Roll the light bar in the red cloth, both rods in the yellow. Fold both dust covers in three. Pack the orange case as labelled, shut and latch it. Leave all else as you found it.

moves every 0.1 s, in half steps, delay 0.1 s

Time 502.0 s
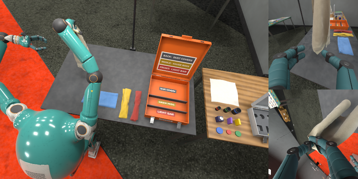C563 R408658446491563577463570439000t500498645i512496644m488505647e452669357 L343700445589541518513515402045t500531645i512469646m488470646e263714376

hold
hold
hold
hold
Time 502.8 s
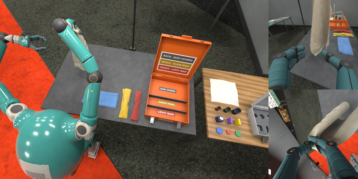C563 R408658446491563577463570439000t500498645i512496644m488505647e452669357 L343700445589541518513515402045t500531645i512469646m488470646e263714376

hold
hold
hold
hold
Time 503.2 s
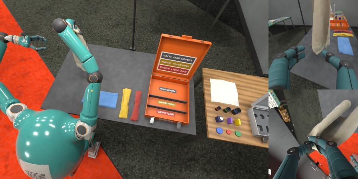C563 R408658446491563577463570439000t500498645i512496644m488505647e452669357 L343700445589541518513515402045t500531645i512469646m488470646e263714376

hold
hold
hold
hold
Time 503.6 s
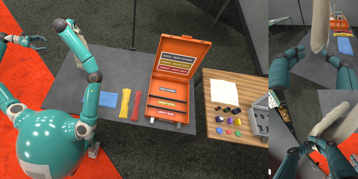C563 R408658446491563577463570439000t500498645i512496644m488505647e452669357 L343700445589541518513515402045t500531645i512469646m488470646e263714376

hold
hold
hold
hold
